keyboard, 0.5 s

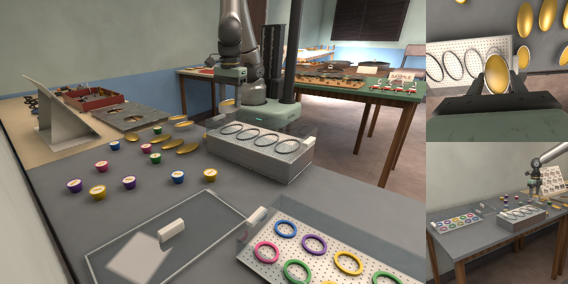R 51 222 784, -1 100 1, -72 -1 69, 56. Base. Camera 405, -2 43 90, 100 4 0

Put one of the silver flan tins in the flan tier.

> d54 f53 s48 x4
